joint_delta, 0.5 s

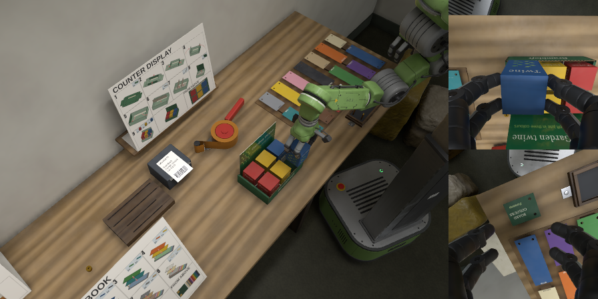R joints -21 -37 58 97 107 163 32, 343 -99 137, 1 0 -100, -10 100 0, 69, tips 18 -43 146, 18 42 146, -18 43 147, -18 -43 146. L joints 91 -38 86 65 62 -149 -96, 75 539 175, 1 1 -100, -41 91 0, 50, tips 18 34 146, 18 -32 146, -18 -32 146, -18 33 146. Torso joints 770. Base. Camera -502 1047 1272, 51 -20 -84, -38 -92 -1

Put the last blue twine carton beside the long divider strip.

R499500500499499500500501t500501500i500500500m500500500r500499500 L466523486483476524530485t500488497i500518495m500518495r500482496
